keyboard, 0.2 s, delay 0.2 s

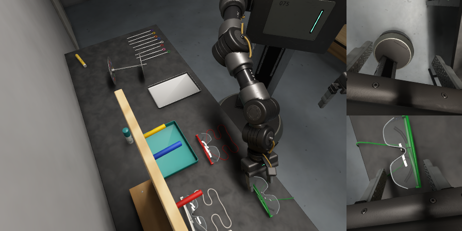R 267 771 231, 17 88 -45, -93 0 -36, 68. L 513 572 427, -1 100 0, -100 -1 -5, 110. Camera 807, -4 82 57, 100 5 0

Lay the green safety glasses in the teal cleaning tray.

-
